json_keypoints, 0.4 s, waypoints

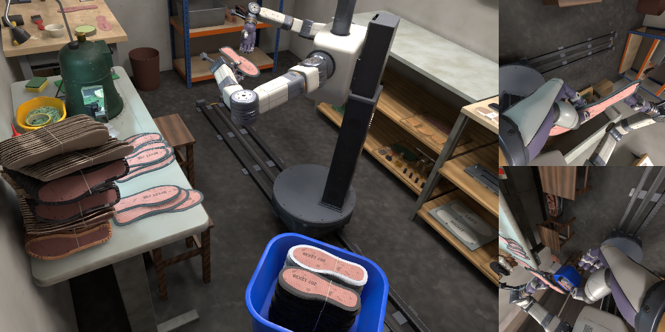R 534 -114 923, -42 91 2, 12 7 -99, 47, tips 15 15 124, 21 77 125, 5 77 125, -12 78 122, -27 80 109. L 450 105 921, -7 -99 8, -24 9 97, 0, tips 15 -35 124, 22 -50 126, 4 -51 124, -12 -47 122, -28 -49 109. Base. Camera -275 1541 1706, 31 -69 -65, -89 -45 6
{"right": {"points": [583.5, -223.6, 920.5, 529.7, -116.9, 956.0, 537.6, -111.9, 889.7], "thumb": [15.0, 15.4, 124.1], "index": [20.8, 77.3, 125.2], "middle": [4.5, 77.3, 125.1], "ring": [-12.3, 78.5, 121.8], "little": [-27.2, 80.3, 109.2]}, "left": {"points": [458.8, 224.6, 911.3, 447.5, 106.3, 930.5, 452.3, 104.4, 910.9], "thumb": [15.4, -35.3, 124.3], "index": [21.9, -49.9, 125.5], "middle": [4.2, -51.0, 123.7], "ring": [-12.2, -47.3, 122.0], "little": [-27.6, -49.1, 109.1]}, "base": [0.0, 0.0, 0.000]}

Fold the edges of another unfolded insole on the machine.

{"right": {"points": [583.8, -223.1, 919.6, 529.9, -116.5, 955.5, 537.9, -111.5, 888.3], "thumb": [15.0, 15.2, 124.0], "index": [20.8, 77.4, 125.2], "middle": [4.6, 77.5, 125.1], "ring": [-13.7, 78.8, 121.9], "little": [-27.1, 80.4, 109.1]}, "left": {"points": [439.2, 319.1, 922.4, 482.2, 208.2, 941.3, 486.9, 208.5, 921.6], "thumb": [16.0, -47.3, 120.2], "index": [20.1, -39.2, 121.9], "middle": [4.2, -51.3, 124.0], "ring": [-12.2, -45.9, 121.4], "little": [-27.0, -48.9, 108.9]}, "base": [0.1, -0.1, 0.000]}
